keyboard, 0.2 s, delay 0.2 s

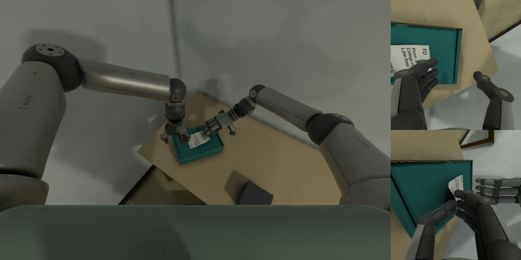R 59 651 404, -77 59 -26, -56 -81 -18, 0, tips 0 -8 145, 23 6 145, 0 7 146, -23 4 146. L -97 635 354, -10 99 -1, -95 -10 -31, 69, tips 0 45 145, 23 -43 146, 0 -42 146, -23 -43 147. Base. Head 0 57. Camera 775, 0 84 54, 100 0 0

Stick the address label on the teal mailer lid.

R> d1 L> d9 f11 w4
